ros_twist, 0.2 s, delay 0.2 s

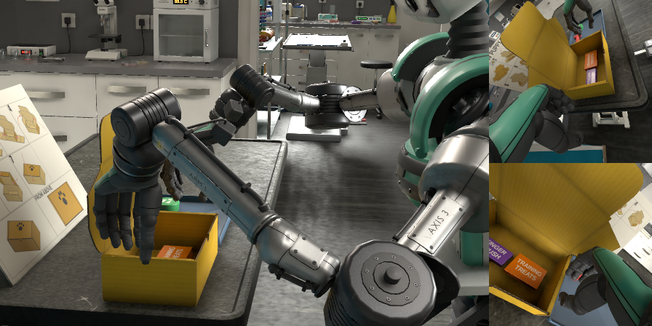R 485 -101 111, 1 1 -100, 100 1 1, 31, tips 15 24 124, 21 70 125, 4 70 125, -12 71 122, -27 73 109. L 487 226 134, 0 1 -100, -48 88 1, 41, tips 15 -19 125, 21 -75 125, 4 -75 126, -12 -76 121, -28 -78 109. Base. Camera 238 1121 484, 12 -96 -25, -99 -13 2

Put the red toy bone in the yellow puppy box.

right_twist: {linear: {x: 0.183, y: -0.121, z: -0.018}, angular: {x: 0.01, y: -0.01, z: 0.13}}
right_gripper: {position: 0.031}
right_thumb: {thumb_x: 0.000, thumb_y: 0.000, thumb_z: 0.000}
right_index: {index_x: 0.000, index_y: 0.000, index_z: 0.000}
right_middle: {middle_x: 0.000, middle_y: 0.000, middle_z: 0.000}
right_ring: {ring_x: 0.000, ring_y: 0.000, ring_z: 0.000}
right_little: {little_x: 0.000, little_y: 0.000, little_z: 0.000}
left_twist: {linear: {x: 0.000, y: 0.000, z: 0.000}, angular: {x: 0.00, y: 0.00, z: 0.00}}
left_gripper: {position: 0.042}
left_thumb: {thumb_x: 0.000, thumb_y: 0.000, thumb_z: 0.000}
left_index: {index_x: 0.000, index_y: 0.000, index_z: 0.000}
left_middle: {middle_x: 0.000, middle_y: 0.000, middle_z: 0.000}
left_ring: {ring_x: 0.000, ring_y: 0.000, ring_z: 0.000}
left_little: {little_x: 0.000, little_y: 0.000, little_z: 0.000}
cmd_vel: {linear: {x: 0.000, y: 0.000}, angular: {z: 0.00}}
